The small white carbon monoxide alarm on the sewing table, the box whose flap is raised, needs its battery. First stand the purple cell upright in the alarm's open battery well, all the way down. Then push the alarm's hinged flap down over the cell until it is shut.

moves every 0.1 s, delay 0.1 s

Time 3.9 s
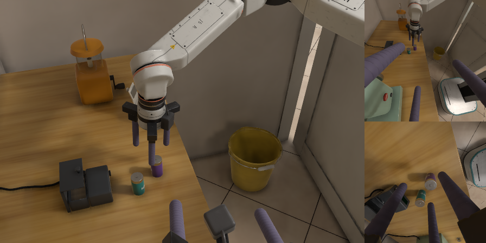C540 R478673419495600500582504557078e560575472 L511609319494544589593470521116e605544241

R500520500
R501520500
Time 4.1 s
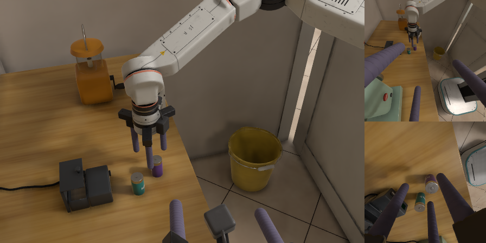C540 R478678418500600500582500557070e556577468 L512609319494544589593470521116e605544241

R502518500
R501510499500500500500
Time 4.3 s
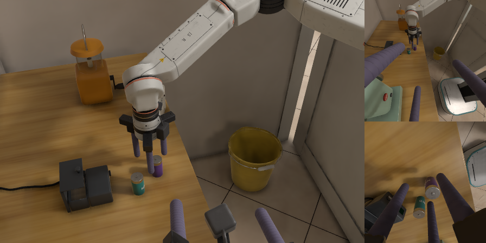C540 R478682418500600500582500557070e555579467 L512609319494545589593470521116e605544241

R501502499
hold
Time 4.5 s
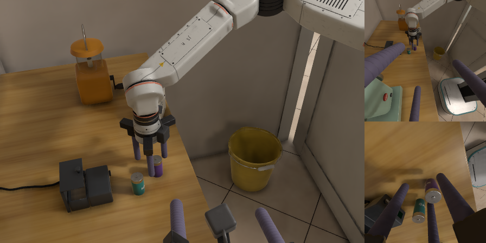C540 R478684418500600500582500557070e554580467 L512609319494545589593470521116e606544241

hold
hold
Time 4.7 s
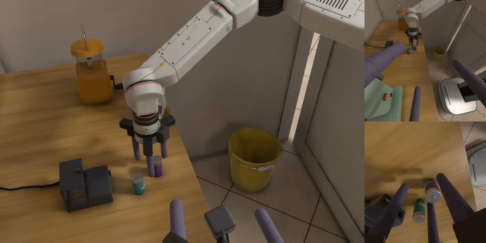C540 R478684418500600500582500557070e554580467 L512609319494544589593470521116e605544241

hold
hold
R501499500500500500478
